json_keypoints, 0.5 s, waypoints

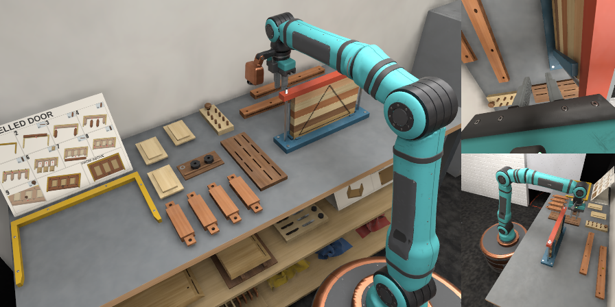R 731 85 206, 0 -1 -100, -99 -17 0, 30. Base. Camera -309 616 915, 72 -22 -66, -35 -93 -8
{"arm": {"points": [731.1, 85.7, 325.9, 755.4, 89.1, 205.8, 706.4, 80.6, 206.0]}, "base": [0.0, 0.0, 0.000]}

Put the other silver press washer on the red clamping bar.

{"arm": {"points": [710.2, 293.8, 258.3, 734.8, 298.4, 138.3, 685.7, 289.8, 138.3]}}
